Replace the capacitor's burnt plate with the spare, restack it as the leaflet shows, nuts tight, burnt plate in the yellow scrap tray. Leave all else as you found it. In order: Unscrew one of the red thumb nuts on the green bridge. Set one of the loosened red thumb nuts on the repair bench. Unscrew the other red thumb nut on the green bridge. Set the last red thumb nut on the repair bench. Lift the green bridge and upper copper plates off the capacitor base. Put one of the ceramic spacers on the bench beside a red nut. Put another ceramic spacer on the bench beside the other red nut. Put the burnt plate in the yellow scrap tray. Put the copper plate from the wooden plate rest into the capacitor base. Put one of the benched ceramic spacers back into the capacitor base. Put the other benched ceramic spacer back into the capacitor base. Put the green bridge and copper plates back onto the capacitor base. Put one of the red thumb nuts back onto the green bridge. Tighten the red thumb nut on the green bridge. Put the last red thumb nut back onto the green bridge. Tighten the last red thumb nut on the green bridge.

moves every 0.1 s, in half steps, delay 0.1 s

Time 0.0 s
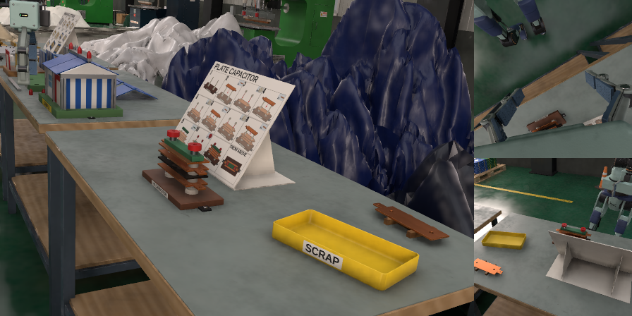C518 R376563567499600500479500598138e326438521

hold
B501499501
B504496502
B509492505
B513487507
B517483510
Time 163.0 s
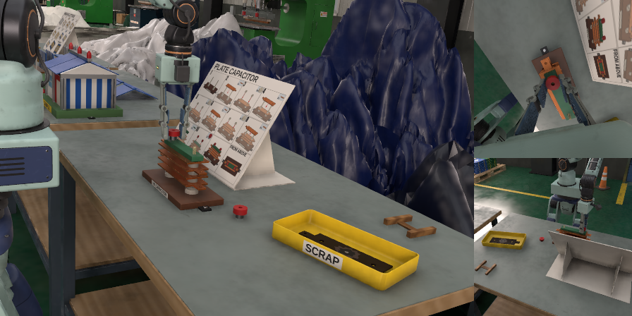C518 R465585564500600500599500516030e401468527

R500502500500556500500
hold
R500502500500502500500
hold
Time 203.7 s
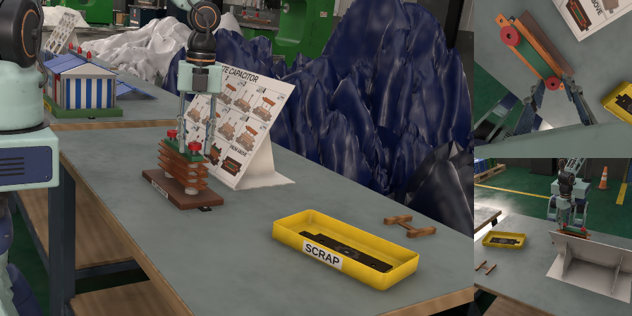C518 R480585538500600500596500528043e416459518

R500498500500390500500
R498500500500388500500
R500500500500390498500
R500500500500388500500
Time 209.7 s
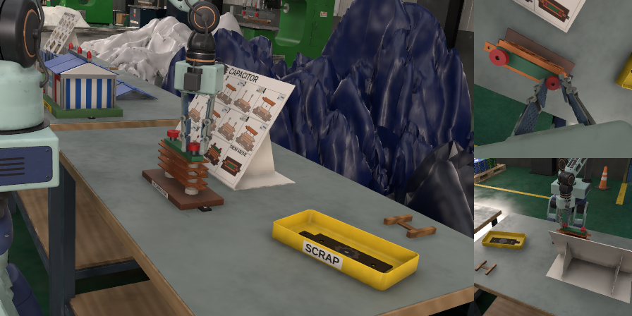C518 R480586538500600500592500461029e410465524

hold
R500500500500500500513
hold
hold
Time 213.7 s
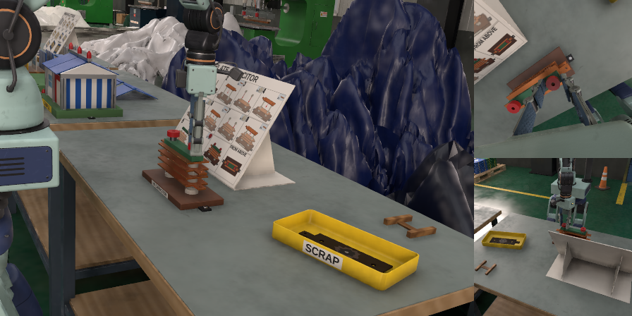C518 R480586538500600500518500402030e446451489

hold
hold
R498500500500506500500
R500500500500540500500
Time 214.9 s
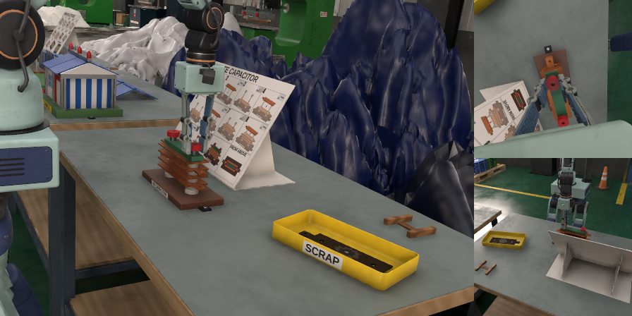C518 R480586538500600500406500467028e437451498

R500500500500612500500
R500500500502612500500
R500500500502612500500
R500500500502612500500
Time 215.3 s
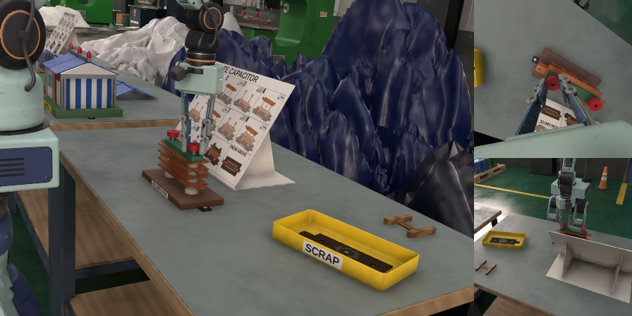C518 R480586538500600500413500549028e431452503

R500500500502612500500e474506527
R500500500502610500500
R500500500502610500500
R500500498502612500500
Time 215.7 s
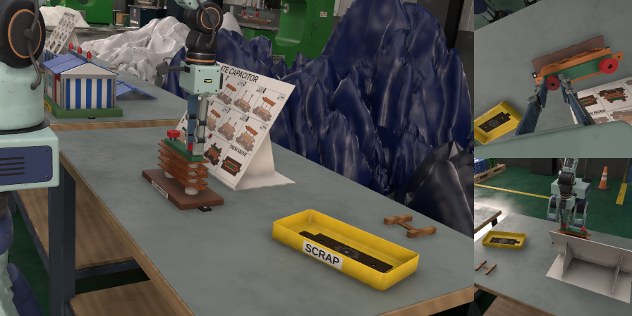C518 R480586538500600500478500598028e425453509

R500500498502610500500
R500500498502612500500e470516528
R500500498502612500500
R500500498502612500500
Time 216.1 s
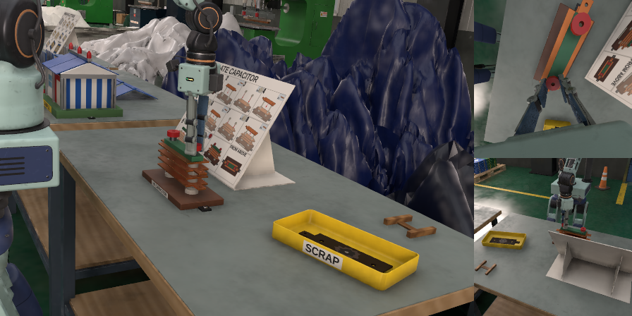C518 R480586538500600499557501582028e419457515

R500500498502610500500
R500500498502610500500
R500500498502610500500e468524530
R500500498500608500500
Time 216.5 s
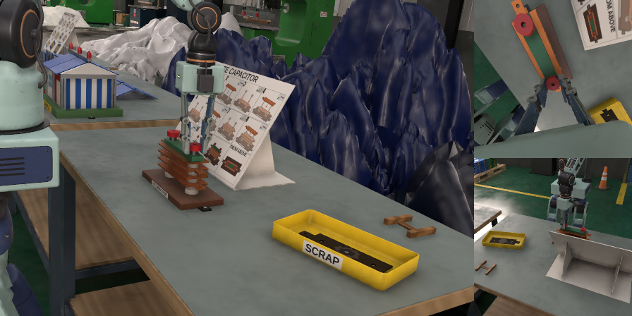C518 R480586538499600500599501515028e413461521

R500500498500596500500
R500500498500560500500
hold
hold
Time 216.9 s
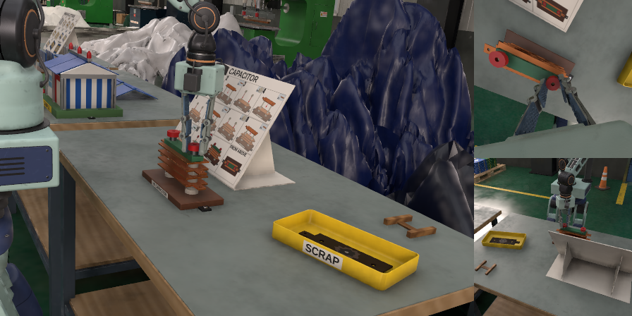C518 R480586538500600501593501462028e410464524

hold
R500500500500506500532
hold
hold
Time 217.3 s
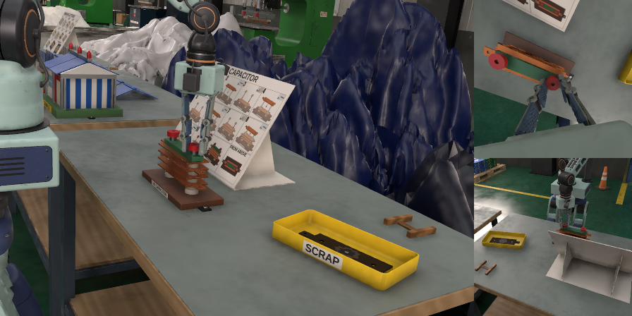C518 R480586538500600501592501461035e410464524

hold
hold
hold
R497494495500492500500
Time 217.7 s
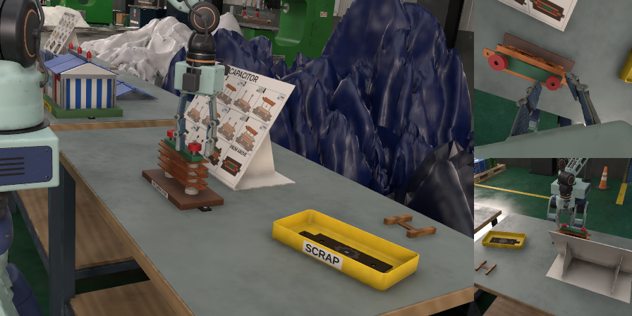C518 R480586538500600501592501460060e410464524

R491484488500478500500
R480466478500458498500
R467448467500438498500
R459436458498420500500
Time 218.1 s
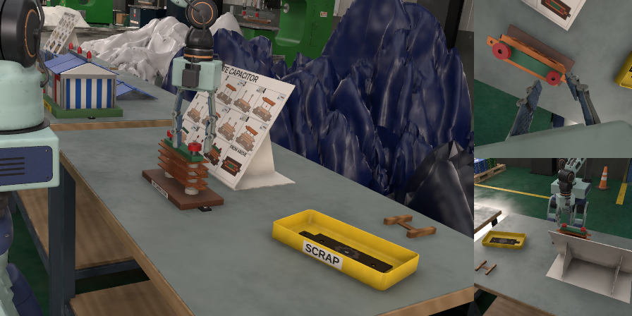C518 R477581535500600501598500482060e407456516

R455428451498408500500
R455426451498406500500
R456432453498412500500
R464446463498428500500
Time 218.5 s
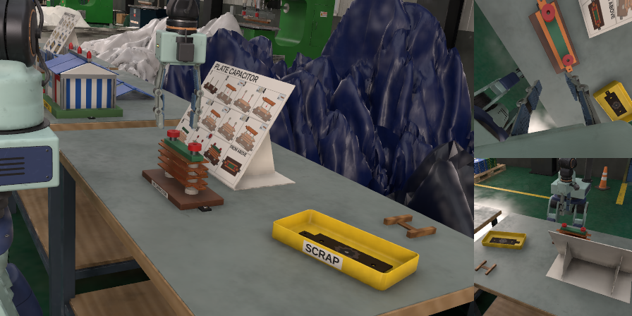C518 R467565525501600501588499547060e405440489

R477464475498452500500
R487480487497472503500
R494492493
R500498500498498500500e495502505
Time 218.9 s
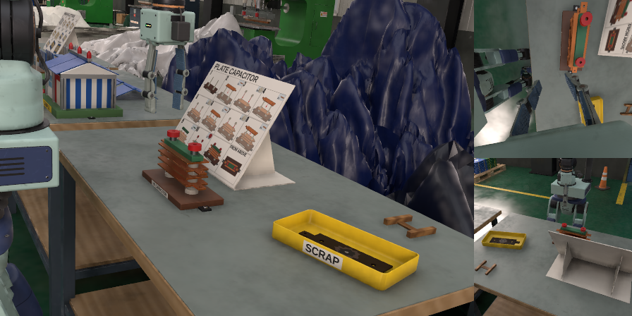C518 R463558520500600501569500573060e406436477

R500500500e493502506
hold
hold
hold
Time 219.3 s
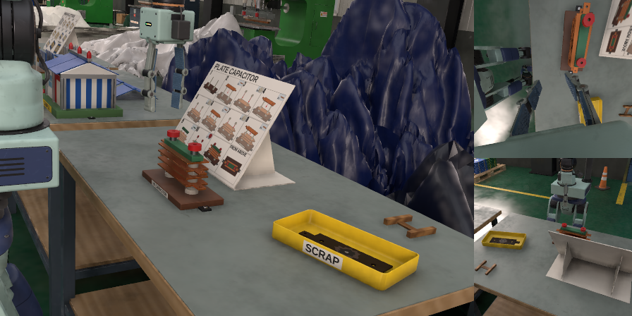C518 R463558520500600500569500573060e406437478

hold
hold
hold
hold
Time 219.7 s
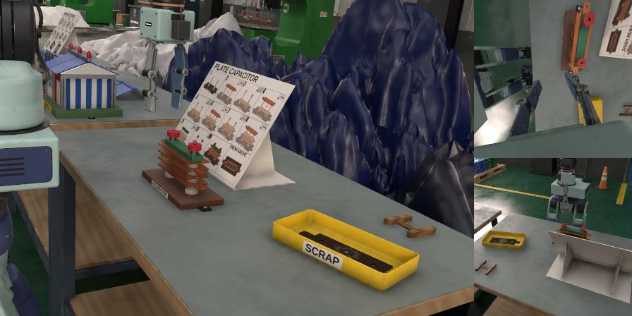C518 R463558520500600500569500573060e405437478

hold
hold
hold
hold
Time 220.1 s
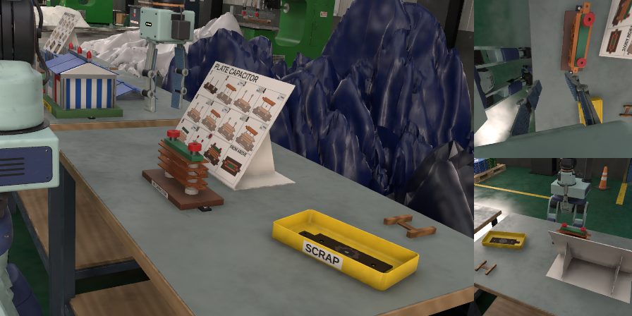C518 R463558520500600500569500573060e405437478

done
